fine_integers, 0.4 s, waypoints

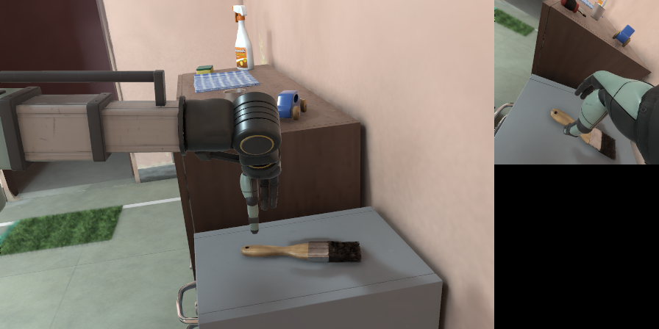R 614 70 707, -5 1 -100, 26 97 0, 70, tips 15 4 124, 22 89 126, 4 89 125, -12 89 122. Camera 532 -605 1067, 10 93 -36, 99 -14 -9
61373,7050,70669,-4027,-30611,-113,6989,1503,440,12412,2151,8945,12563,391,8913,12517,-1236,8949,12152

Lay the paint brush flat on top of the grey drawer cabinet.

58647,6752,75884,-4034,-30592,-121,7078,1505,358,12406,2147,9002,12559,395,8977,12516,-1232,9001,12147
